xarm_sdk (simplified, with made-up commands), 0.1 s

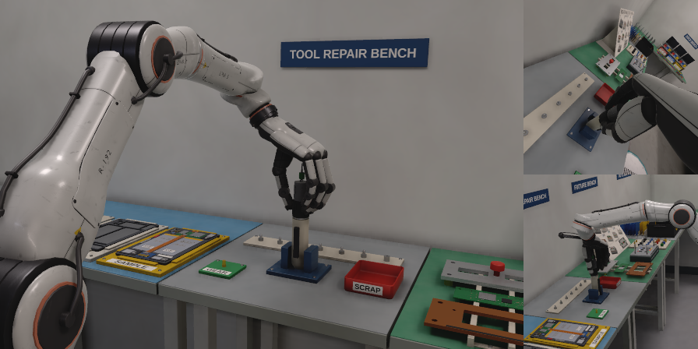R 735 -102 159, -1 0 -100, 6 -100 0, 29, tips 22 42 176, 30 92 178, 6 93 177, -18 88 173, -39 91 155. Camera -304 -425 422, 91 37 -18, 37 -93 1
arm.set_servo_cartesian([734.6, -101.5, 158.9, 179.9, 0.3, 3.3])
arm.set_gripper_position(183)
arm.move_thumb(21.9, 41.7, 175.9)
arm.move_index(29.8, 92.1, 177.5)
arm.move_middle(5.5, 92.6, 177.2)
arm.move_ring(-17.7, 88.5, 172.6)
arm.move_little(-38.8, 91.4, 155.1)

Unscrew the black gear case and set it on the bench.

arm.set_servo_cartesian([733.5, -101.3, 160.1, 179.6, -0.2, 22.7])
arm.set_gripper_position(89)
arm.move_thumb(22.9, 61.7, 169.9)
arm.move_index(28.9, 81.1, 174.5)
arm.move_middle(5.6, 88.7, 176.3)
arm.move_ring(-17.8, 88.4, 172.6)
arm.move_little(-38.8, 91.3, 155.1)
